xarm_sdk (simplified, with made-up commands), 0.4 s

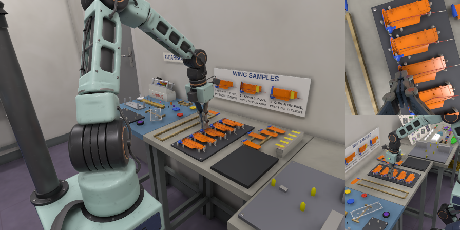R 507 121 34, 16 -1 -99, -3 -100 0, 0. Base. Camera -116 -423 423, 59 71 -38, 75 -66 -7
arm.set_servo_cartesian([507.2, 121.2, 33.6, 179.9, -9.2, -1.4])
arm.set_gripper_position(0)
base.move(0.0, 0.0, 0.0)

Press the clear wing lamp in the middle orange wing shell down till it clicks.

arm.set_servo_cartesian([504.5, 119.8, 24.0, 179.9, -8.8, 4.4])
base.move(0.1, -0.1, 0.0)
